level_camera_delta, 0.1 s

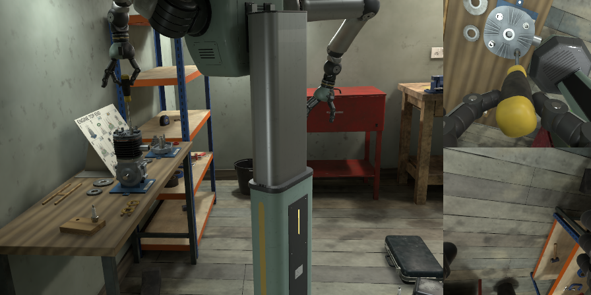R 418 394 1838, -23 96 13, -96 -21 -18, 117, tips 0 -68 145, 23 67 147, 0 67 147, -23 67 147. L -371 159 1560, 0 100 0, 99 0 12, 25, tips 0 22 144, 23 -80 144, 0 -21 146, -23 -78 145. Base. Camera 596, -1 27 96, 100 5 0

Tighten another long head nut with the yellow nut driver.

R500500500500500500501t500499500i500499500m500500500r500499500 L500500500500501500485t500481492i500500500m500530487r500500500 B500500500
